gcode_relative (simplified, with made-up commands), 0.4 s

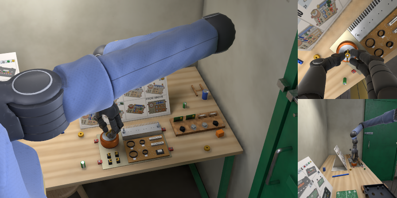R 498 -443 78, 1 0 -100, -78 -62 -1, 11, tips 0 -17 177, 15 16 178, -15 17 178. Base. Camera -591 -313 1180, 73 -21 -65, -27 -96 -1

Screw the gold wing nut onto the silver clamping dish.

G91 G1 X-1.3 Y-0.4 Z-0.3 A0.0 B0.0 C0.0 S0.0
M100 (thumb) 0.0 5.7 -1.8
M100 (index) 0.0 -3.9 -0.9
M100 (middle) 0.0 -0.4 -1.2
